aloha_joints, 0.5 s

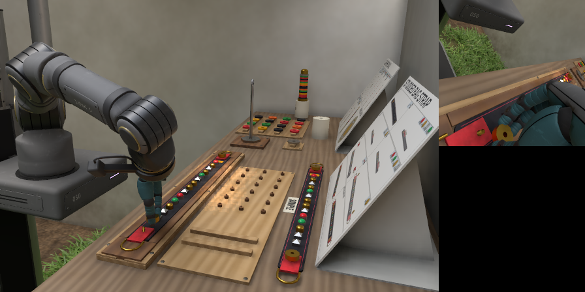R joints 50 60 39 53 -7 101 -133, 464 -192 828, 1 1 -100, -40 92 0, 15, tips 13 25 104, 20 52 106, 5 52 105. Torso joints 433. Base. Camera 778 -741 1140, -32 91 -28, 94 33 1
[0.873, 1.044, 0.684, 0.930, -0.115, 1.769, -2.322, 0.18, 0.013, 0.025, 0.104, 0.020, 0.052, 0.106, 0.005, 0.052, 0.105, 0.433, 0.000, 0.000, 0.000]

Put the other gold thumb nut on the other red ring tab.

[0.841, 1.069, 0.675, 0.879, -0.174, 1.844, -2.423, 0.00, 0.015, 0.042, 0.099, 0.019, 0.042, 0.103, 0.004, 0.043, 0.102, 0.433, 0.000, 0.000, 0.000]
